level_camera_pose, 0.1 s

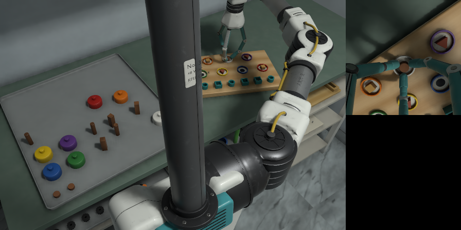R 213 796 1039, 0 100 0, 57 0 -82, 19, tips 0 -14 199, 15 9 200, -14 8 200. Base. Camera 836, 0 74 67, 100 0 0
R553699510500600500557500418019t500500500i500500500m500500500 B500500500

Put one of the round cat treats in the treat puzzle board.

R553699510500600500557500418027t500495500i502501500m496502500
